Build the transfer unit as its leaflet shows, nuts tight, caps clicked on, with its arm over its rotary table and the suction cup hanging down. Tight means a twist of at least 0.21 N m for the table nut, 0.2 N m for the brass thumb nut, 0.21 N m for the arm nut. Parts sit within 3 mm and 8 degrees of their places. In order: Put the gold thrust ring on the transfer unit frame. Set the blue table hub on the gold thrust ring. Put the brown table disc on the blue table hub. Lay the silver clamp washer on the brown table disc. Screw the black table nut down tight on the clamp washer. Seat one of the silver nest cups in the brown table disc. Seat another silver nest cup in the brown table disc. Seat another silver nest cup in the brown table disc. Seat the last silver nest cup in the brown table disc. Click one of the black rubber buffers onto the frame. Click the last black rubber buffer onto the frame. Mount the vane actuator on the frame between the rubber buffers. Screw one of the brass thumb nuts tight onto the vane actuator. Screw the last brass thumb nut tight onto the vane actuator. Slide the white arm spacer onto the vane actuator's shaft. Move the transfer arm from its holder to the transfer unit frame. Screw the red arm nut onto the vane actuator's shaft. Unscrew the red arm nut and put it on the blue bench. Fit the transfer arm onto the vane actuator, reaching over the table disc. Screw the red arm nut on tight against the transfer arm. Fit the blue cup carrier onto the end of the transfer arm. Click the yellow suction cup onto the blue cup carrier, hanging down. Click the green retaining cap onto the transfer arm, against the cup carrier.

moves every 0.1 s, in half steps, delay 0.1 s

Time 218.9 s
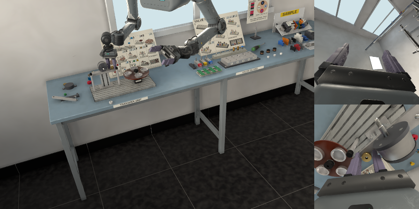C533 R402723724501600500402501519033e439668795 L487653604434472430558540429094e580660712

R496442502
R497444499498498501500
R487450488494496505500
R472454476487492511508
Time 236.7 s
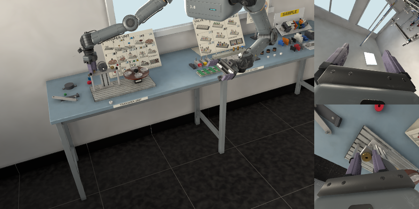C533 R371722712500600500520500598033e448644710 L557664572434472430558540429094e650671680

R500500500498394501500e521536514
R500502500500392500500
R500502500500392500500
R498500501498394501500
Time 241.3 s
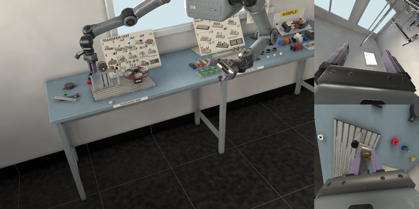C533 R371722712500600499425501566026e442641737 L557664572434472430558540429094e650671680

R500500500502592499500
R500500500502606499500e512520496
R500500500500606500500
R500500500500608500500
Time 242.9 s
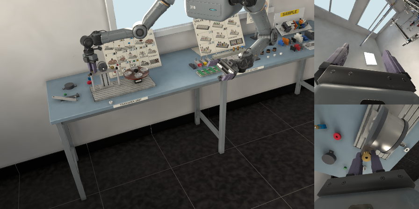C533 R371722712500600500571500429026e458662728 L557664572434472430558540429094e650671680

R500500500500606500500
R500502500499606498500
R500502500500606500500
R500502500500608500500
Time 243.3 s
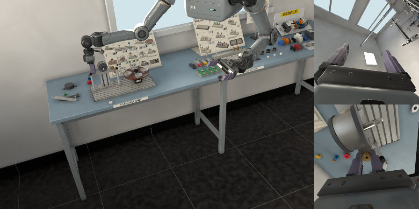C533 R371722712500600500497500400026e460664725 L557664572434472430558540429094e650671680

R500500500500608500500
R500500500500606500500
R500500500500606500500
R500500500500606500500
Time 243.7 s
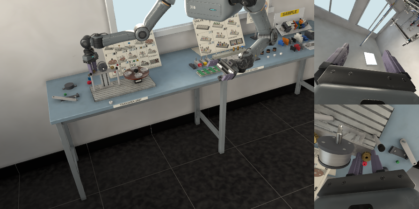C533 R371722712500600500424500435026e460663723 L557664572434472430558540429094e650671680

R500500500500606500500
R500500500500606500500
R500500500499606498500
R500500500499606498500
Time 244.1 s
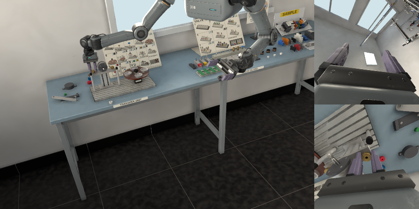C533 R371722712500600500401500510026e457659719 L557664572434472430558540429094e650671680

R500500500500606500500
R500500500500606500500
R500500500500608500500
R498500501500608500500
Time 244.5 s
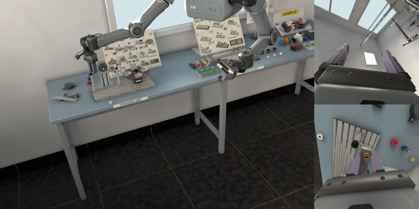C533 R371722712500600500439500580026e452652713 L557664572434472430558540429094e650671680

R498500501500606500500
R498500501500606500500
R498500501500606500500
R498500501500606500500e486474494
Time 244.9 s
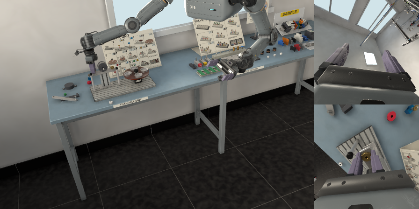C533 R371723712500600500517500599026e447644709 L557664572434472430558540429094e650671680

R498500501500600500510
R498500501500562500507
R500500500500520500500
R498500501500502500500
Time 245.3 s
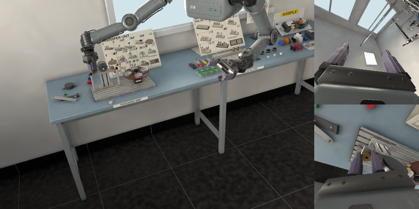C533 R371723712500600500561500580036e446641709 L557664572434472430558540429094e650671680

hold
R500500500
hold
hold
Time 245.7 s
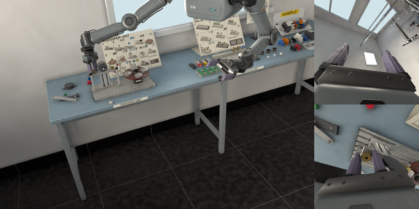C533 R371723712500600500560500580033e446641709 L557664572434472430558540429094e650671680

hold
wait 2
R500500500500454500500
R500500500500410500500
R500500500500394500500e515530508
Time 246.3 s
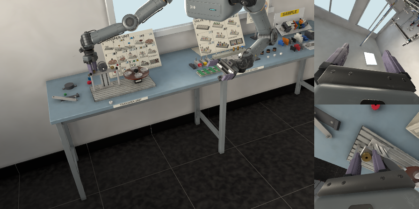C533 R371723712500600500531500595033e447643709 L557664572434472430558540429094e650671680

R500500500500392500500
R500502500500392500500
R500500500498394501500
R500500500498394501500e525540523
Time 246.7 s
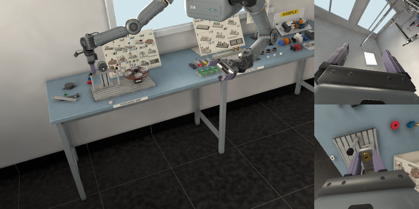C533 R371722712500600500451500587033e451650712 L557664572434472430558540429094e650671680

R500502500500392500500
R501502502500392500500
R498500501498394501500
R500500500498394501500
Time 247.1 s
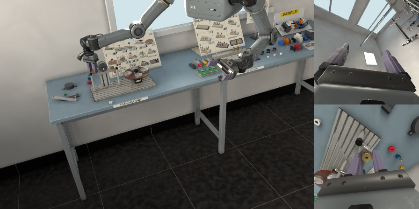C533 R371723712500600500403500524033e456657717 L557664572434472430558540429094e650671680

R500500500498394501500
R500500500500394500500
R500500500500394500500
R500500500498394501500
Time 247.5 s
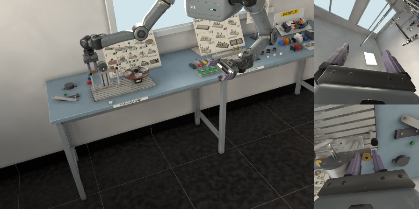C533 R371723712500600500416500445033e459662722 L557664572434472430558540429094e650671680

R500500500497394499500
R500500500500394500500
R498500501500394500500
R500502500498394501500
